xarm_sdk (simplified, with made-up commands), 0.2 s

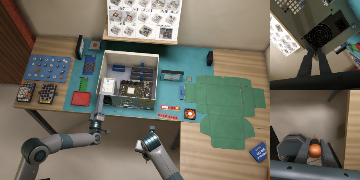R 497 -403 1066, 0 1 -100, -19 -98 -1, 29. L 835 -92 1004, 100 -1 0, 0 50 -87, 17. Base. Camera 200 -381 2401, 45 6 -89, 10 -99 -1
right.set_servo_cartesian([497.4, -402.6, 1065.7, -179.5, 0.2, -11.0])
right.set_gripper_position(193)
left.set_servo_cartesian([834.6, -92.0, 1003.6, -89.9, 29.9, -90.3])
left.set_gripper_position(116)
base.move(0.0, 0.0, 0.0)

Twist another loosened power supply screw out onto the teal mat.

right.set_servo_cartesian([497.3, -402.6, 1066.0, -179.6, 0.2, -11.0])
right.set_gripper_position(134)
left.set_servo_cartesian([834.7, -92.3, 1004.2, -89.9, 29.8, -90.2])
left.set_gripper_position(3)
base.move(0.0, 0.1, 0.0)
